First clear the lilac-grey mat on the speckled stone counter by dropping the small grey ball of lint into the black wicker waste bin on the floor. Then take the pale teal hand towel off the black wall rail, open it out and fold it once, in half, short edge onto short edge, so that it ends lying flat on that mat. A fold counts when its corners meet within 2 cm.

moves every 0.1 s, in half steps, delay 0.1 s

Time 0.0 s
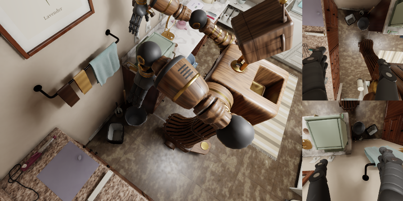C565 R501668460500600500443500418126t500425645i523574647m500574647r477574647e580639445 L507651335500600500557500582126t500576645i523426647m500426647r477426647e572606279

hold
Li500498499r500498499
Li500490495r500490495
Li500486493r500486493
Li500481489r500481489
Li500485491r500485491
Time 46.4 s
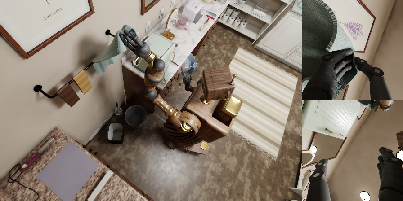C565 R613797468459410518528469409126t500425645i523574647m500574647r477574647e715849423 L485633402425441530540424449002t500511646i523491647m500491648r477492647e525753386

L559418459494500486500
L563424455494500484500
L569430451492500482500
L569440451492500482500
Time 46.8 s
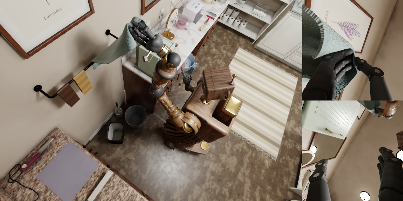C565 R613797468459410518528469409126t500425645i523574647m500574647r477574647e715849423 L497616394419451532531418452002t500511646i523491647m500491648r477492647e534729380

L561456457494500484500
L545472469494500486500
L520486486
L504496496
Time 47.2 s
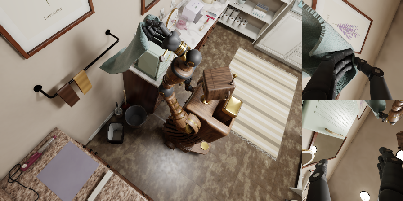C565 R613797468460410518528469409126t500425645i523574647m500574647r477574647e715849423 L509606385414463534521412457002t500511646i523491647m500491648r477492647e546712371

hold
hold
hold
hold
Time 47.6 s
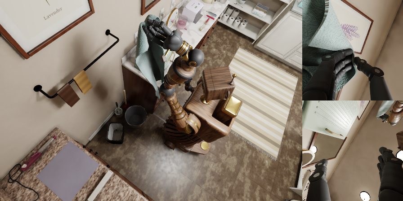C565 R613797468459410518528469409126t500425645i523574647m500574647r477574647e715849423 L510606384413464534520412457002t500511646i523491647m500491648r477492647e547711371

hold
hold
hold
hold
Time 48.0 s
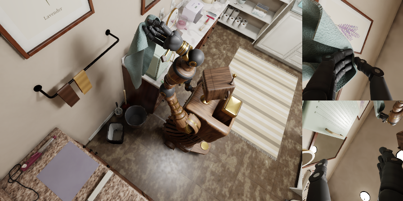C565 R613797468459410518528469409126t500425645i523574647m500574647r477574647e715849423 L510606384413464534520412457002t500511646i523491647m500491648r477492647e547711371

hold
hold
hold
hold
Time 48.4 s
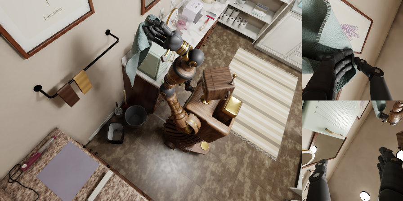C565 R613797468459410518528469409126t500425645i523574647m500574647r477574647e715849423 L510606384413464534520412457002t500511646i523491647m500491648r477492647e547711371

hold
hold
hold
hold
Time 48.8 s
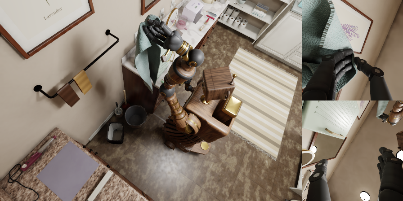C565 R613797468459410518528469409126t500425645i523574647m500574647r477574647e715849423 L510606384413464534520412457002t500511646i523491647m500491648r477492647e547711371

hold
hold
hold
hold
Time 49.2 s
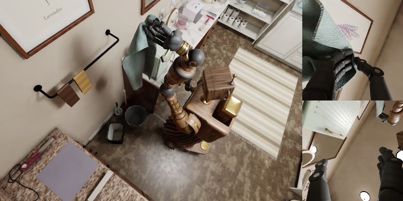C565 R613797468459410518528469409126t500425645i523574647m500574647r477574647e715849423 L510606384413464534520412457002t500511646i523491647m500491648r477492647e547711371

hold
hold
hold
hold
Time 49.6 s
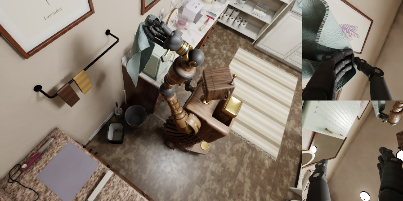C565 R613797468459410518528469409126t500425645i523574647m500574647r477574647e715849423 L510606384413464534520412457003t500511646i523491647m500490648r477492647e547711371

hold
hold
hold
hold
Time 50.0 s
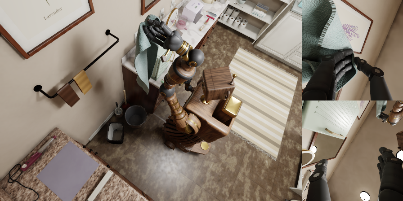C565 R613797468459410518528469409126t500425645i523574647m500574647r477574647e715849423 L510606384413464534520412457002t500511646i523491647m500491648r477492647e547711371

hold
hold
hold
hold
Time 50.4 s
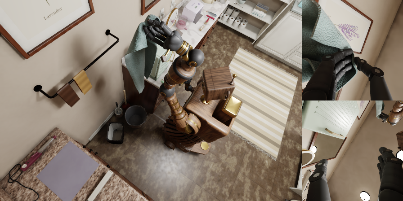C565 R613797468459410518528469409126t500425645i523574647m500574647r477574647e715849423 L510606384413464534520412457003t500511646i523491647m500491648r477492647e547711371

hold
hold
hold
hold
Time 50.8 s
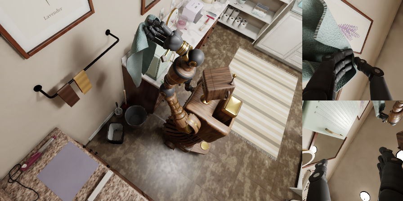C565 R613797468459410518528469409126t500425645i523574647m500574647r477574647e715849423 L510606384413464534520412457003t500511646i523491647m500490648r477492647e547711371

hold
hold
hold
hold
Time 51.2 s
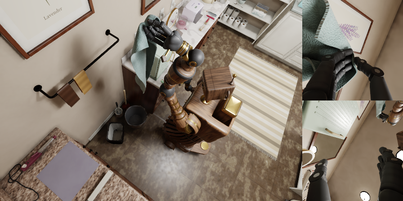C565 R613797468459410518528469409126t500425645i523574647m500574647r477574647e715849423 L510606384413464534520412457002t500511646i523491647m500491648r477492647e547711371

hold
hold
hold
hold
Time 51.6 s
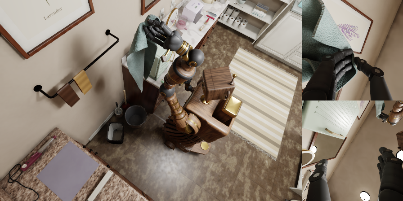C565 R613797468459410518528469409126t500425645i523574647m500574647r477574647e715849423 L510606384413464534520412457003t500511646i523491647m500491648r477492647e547711371

hold
hold
hold
hold
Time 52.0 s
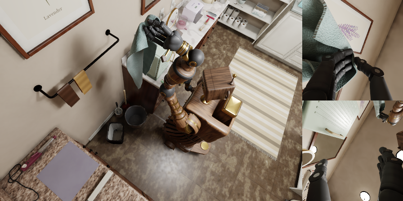C565 R613797468459410518528469409126t500425645i523574647m500574647r477574647e715849423 L510606384413464534520412457003t500511646i523491647m500490648r477492647e547711371

hold
hold
hold
hold
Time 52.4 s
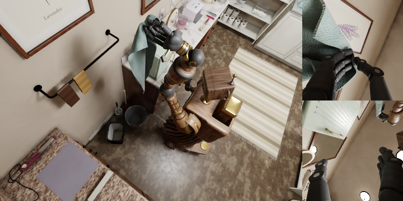C565 R613797468459410518528469409126t500425645i523574647m500574647r477574647e715849423 L510606384413464534520412457002t500511646i523491647m500491648r477492647e547711371

hold
hold
hold
hold
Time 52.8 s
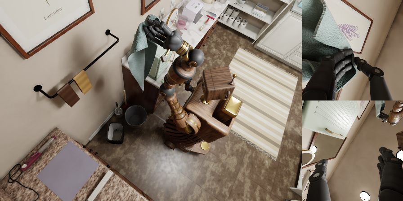C565 R613797468459410518528469409126t500425645i523574647m500574647r477574647e715849423 L510606384413464534520412457003t500511646i523491647m500491648r477492647e547711371

hold
hold
hold
L494512492498494498500
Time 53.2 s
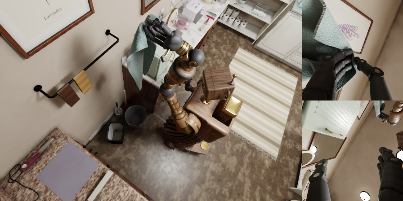C565 R613797468459410518528469409126t500425645i523574647m500574647r477574647e715849423 L510606384413464534520412457003t500511646i523491647m500490648r477492647e547711371

L486526482496490494500
L473546469498486488500
L463562455500480484500
L457572451502480482500
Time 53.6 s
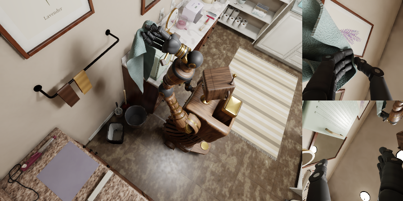C565 R613797468459410518528469409126t500425645i523574647m500574647r477574647e715849423 L507611380410468529519410460003t500511646i523491647m500491648r477492647e544714372

L455576449506482482500
L457580451508482482500
L457582453508484484500
L459584455508486488500
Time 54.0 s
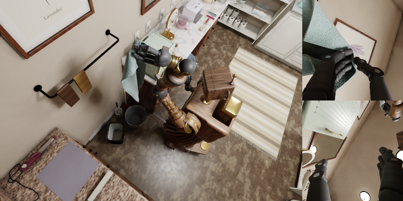C565 R613797468459410518528469409126t500425645i523574647m500574647r477574647e715849423 L497628369403479515513410459002t500511646i523491647m500491648r477492647e535723374

L459586457508486492500
L461588461506488496500
L463590463504490498500
L465592463500490498500
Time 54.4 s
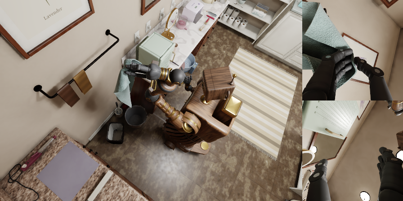C565 R613797468459410518528469409126t500425645i523574647m500574647r477574647e715849423 L488648360401484504512412455002t500511646i523491647m500491648r477492647e524738373

L465592463498488500500
L463592465496488502500
L463592467492486502500
L463592465488484500500
